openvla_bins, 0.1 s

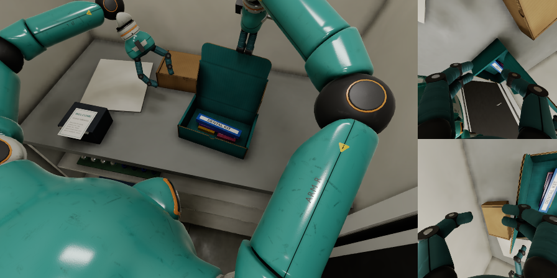R 121 -291 620, 12 8 99, -34 94 -4, 46, tips 0 -32 130, 12 31 130, -12 31 130. L -158 -210 724, 46 65 60, 82 -57 -1, 50, tips 0 34 146, 12 -33 147, -12 -33 147. Base. Camera 667, 7 -55 -83

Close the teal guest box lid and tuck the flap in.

128 129 129 128 128 128 93 128 128 128 128 128 128 128 128 128 128 128 128 128 128 128 102 128 128 128 128 128 128 128 128 128 128 128 128
